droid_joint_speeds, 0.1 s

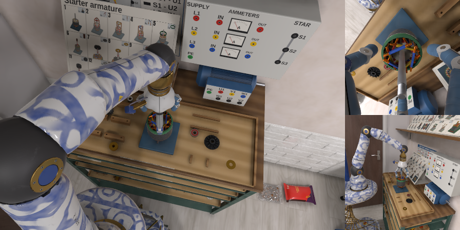R joints -24 13 -39 108 10 63 -34, 454 -66 169, 0 1 -100, 96 27 0, 92, tips 0 -54 146, 47 27 147, -47 27 147. Torso joints 506. Base. Camera 120 -158 797, 48 7 -87, 22 -97 4

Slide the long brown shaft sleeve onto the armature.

[-0.29, 0.05, 0.18, -0.19, -0.01, 0.13, 0.50, 0.45, 0.000, 0.060, 0.000, -0.040, -0.030, 0.000, 0.050, -0.020, 0.000, -0.001, 0.000, 0.000, 0.00]
